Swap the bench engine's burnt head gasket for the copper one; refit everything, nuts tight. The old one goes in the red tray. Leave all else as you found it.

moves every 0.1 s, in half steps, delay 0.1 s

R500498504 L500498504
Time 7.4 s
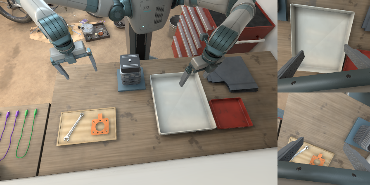C564 R434651346500600500593500536128e384588415 L574653339500600500593500536128e621599408

R502492504 L500492504
R502478504e504480496 L500478504e494484496
R502458502e504462496 L500460502e494466496
R500440502e504446496 L502442504e494450496
R500434504e504440496 L502436504e494444496
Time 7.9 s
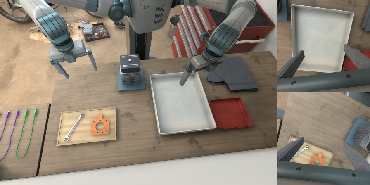C564 R434648346500600500593500536128e384585415 L574651339500600500593500536128e621597409

R500434504e504438498 L502434504e494444496
R500440504e504442496 L500442502e496446496
R500456502e500450494 L500456502e498454496
hold
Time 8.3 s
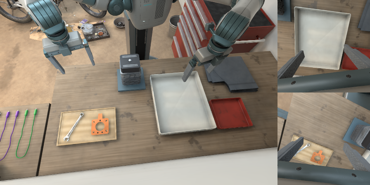C564 R434639346500600500593500536128e384576415 L574641339500600500593500536128e621588409

L502490504
hold
R502496504
hold
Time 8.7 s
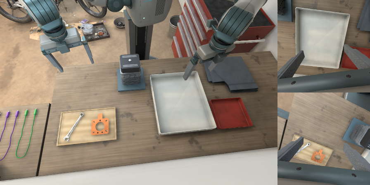C564 R434635346500600500593500536128e384572415 L574638339500600500593500536128e621584408

hold
hold
B499494494
B497482482
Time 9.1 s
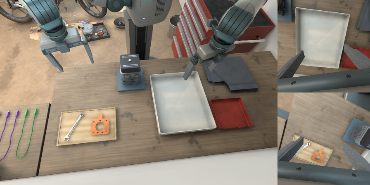C564 R434635346500600500593500536128e384572415 L574638339500600500593500536128e621584408

B495468467
B493456456
B492449449
B491448447
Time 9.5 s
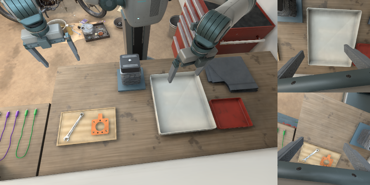C564 R411635352499600500596501528128e365572425 L550638332499600500596501528128e602584398

B492453451
B493462461
B496475474
B498490488
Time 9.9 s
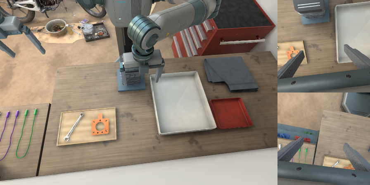C564 R369636365501600500599499514128e337572443 L504637326501600500599499514128e567584383

hold
hold
hold
hold
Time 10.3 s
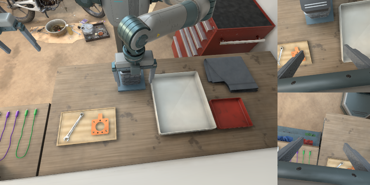C564 R367634367500600500599500512128e334571446 L501638326500600500599500512128e563584382

hold
hold
hold
hold
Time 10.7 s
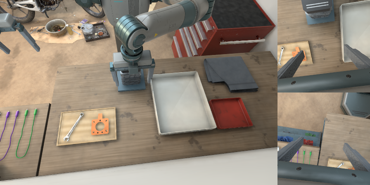C564 R365635368500600500599500512128e333572447 L498637326500600500599500512128e562584382

hold
hold
hold
hold
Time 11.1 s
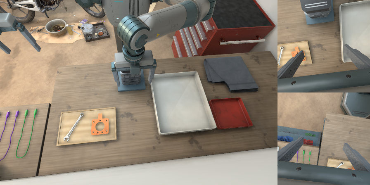C564 R366635367500600500599500512128e334572446 L499638326500600500599500512128e562584382

R502498502
R504498500498500500500
R502498494496502500500
R499500488492502501500
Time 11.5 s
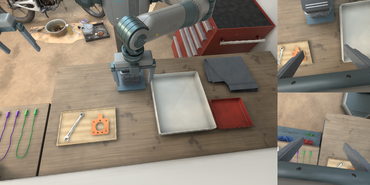C564 R365635367500600500599500512128e334572446 L499638326500600500599500512128e562584382

R497502482488504501500e500500502
R496504478486504501500e498500504
R496502472482504501500e498500506
R498502468480504500500e498502506
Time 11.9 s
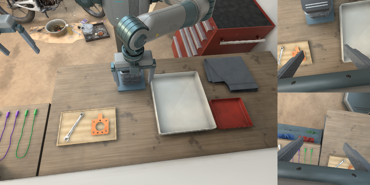C564 R365636364500600495599501510128e333572447 L499638326500600500599500512128e562584382

R497502460476504500500e497504508
R497500456474504500500e495504510
R496498450470504500500e495506510
R496494446466504499500e493508513
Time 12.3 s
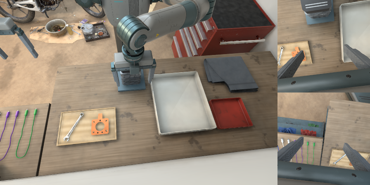C564 R364636358500599483600502508128e333573449 L499638326500600500599500512128e562584382

R498492442464504499500e493510515
R499486440462504497500e493508517
R501482438460502495500e493510517
R505476437458500495500e491512517
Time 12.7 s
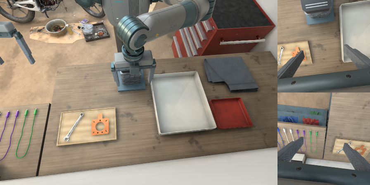C564 R363636348500594465600502505128e332574452 L499638326500600500599500512128e562584382

R511470437455498493500e489514519
R515464437453496494500e489516519
R522456440451494492500e489518519
R530450444449490490500e490518521
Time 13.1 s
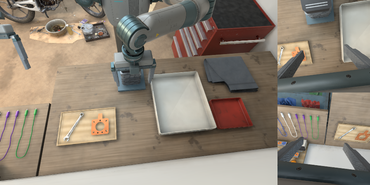C564 R364632338503582443600500505128e330576455 L499637326500600500599500512128e562584382

R538442449449486488500e490520521
R545436456447482488500e490522521
R547428464445476494500e488524521
R546420470442470502500e488526521
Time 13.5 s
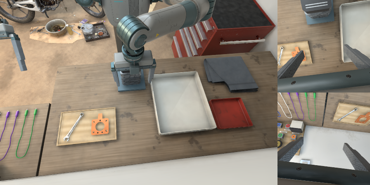C564 R369624328512563423599496512128e329578459 L499638326500600500599500512128e562584382

R540412477437462517500e488528521
R531408486432456535500
R522406494426454554500
R512408503423456566500
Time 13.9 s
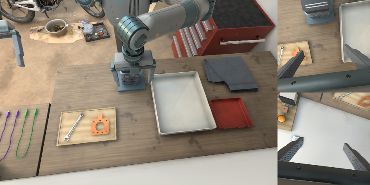C564 R376611324525536410595510531128e327582463 L499638326500600500599500512128e562584382

R509416511419460574500
R509426519418464578500e481554511
R514438523414466579500e476572502
R518452525413470575500
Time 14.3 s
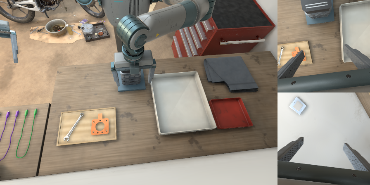C564 R377597324539508408572559536128e325588467 L499637326500600500599500512128e562584382

R526468522417472566500
R537484517420476562500e479598459
R551498514424476558500e484600443
R565508515426476558500e489598433
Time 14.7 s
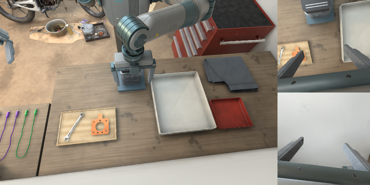C564 R380591327555485418537593508128e321601465 L499638326500600500599500512128e562584382

R581518516426474556500e494588426
R592526519426474558500e500576420
R604534520426472558500
R610542524426470558500
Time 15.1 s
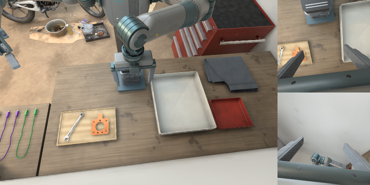C564 R391593329572475435507595471128e320615455 L499638326500600500599500512128e562584382

R616550523424468558500e519550402 Le494502498
R616556527424466558500e522538400
R621564529420464560500e528526394 L502498504
R627574530419460564500e534514387
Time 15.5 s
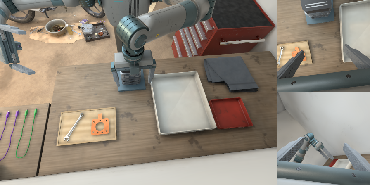C564 R406600332586477455489579440128e322623442 L499638326500600500599500512128e562584382

R616578527422460562500e536500393
R600578526426460560500e538488399
R588580525428458558500e541480403
R574582522432456557500e545470408 Le494502498
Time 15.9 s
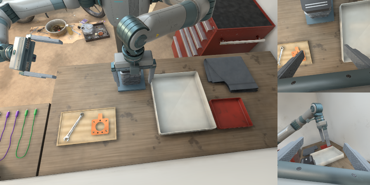C564 R427613337599498485486534407128e327625425 L499638326500600500599500512128e563584382

R559584518434454557500e547462412
R545580513436454559500e550454416
R531576506440454557500e549448426
R514570501444456556500e549442432
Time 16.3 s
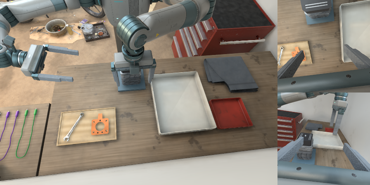C564 R437625339597523503503499400128e334619411 L499638326500600500599500512128e562583382

R500564494448456556500e549440438
R487556489450456556500e550436444
R477546484454458556500e550438448
R466536478460460555500e549436456
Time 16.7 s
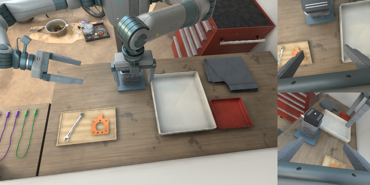C564 R439638339580558514536472411128e341610402 L499637326500600500599500512128e562583382

R458526475464462553500e547436462
R452516474468464551500e546436468
R448506472470466550500e544436475
R446496472474470548500e543438479
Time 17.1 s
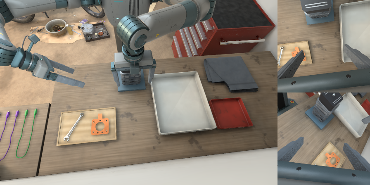C564 R434643335559579514560468427128e348600396 L499638326500600500599500512128e562583382

R444488474475474546500e539442483
R444482474479476542500e535448487
R446478476483478539500e535450489
R450474478485482537500e533454489
